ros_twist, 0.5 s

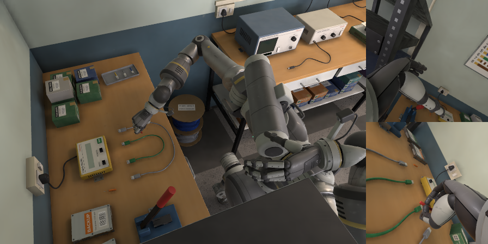R 630 -312 75, 32 -9 -94, 81 55 22, 0, tips 15 31 90, 16 45 91, 6 38 53, -8 35 47, -18 35 43. L 436 167 547, 54 -79 -30, -83 -55 -8, 81, tips 13 10 103, 18 -89 104, 3 -89 105, -11 -90 102, -24 -88 86. Camera 690 371 1004, -22 -57 -79, -93 36 1

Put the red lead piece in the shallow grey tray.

right_twist: {linear: {x: 0.024, y: -0.244, z: 0.006}, angular: {x: 0.12, y: -0.08, z: -0.70}}
right_gripper: {position: 0.000}
right_thumb: {thumb_x: 0.000, thumb_y: 0.000, thumb_z: 0.000}
right_index: {index_x: 0.000, index_y: 0.000, index_z: 0.000}
right_middle: {middle_x: 0.000, middle_y: 0.000, middle_z: 0.000}
right_ring: {ring_x: 0.000, ring_y: 0.000, ring_z: 0.000}
right_little: {little_x: 0.000, little_y: 0.000, little_z: 0.000}
left_twist: {linear: {x: 0.000, y: 0.000, z: 0.000}, angular: {x: 0.00, y: 0.00, z: 0.00}}
left_gripper: {position: 0.081}
left_thumb: {thumb_x: 0.000, thumb_y: 0.000, thumb_z: 0.000}
left_index: {index_x: 0.000, index_y: 0.000, index_z: 0.000}
left_middle: {middle_x: 0.000, middle_y: 0.000, middle_z: 0.000}
left_ring: {ring_x: 0.000, ring_y: 0.000, ring_z: 0.000}
left_little: {little_x: 0.000, little_y: 0.000, little_z: 0.000}
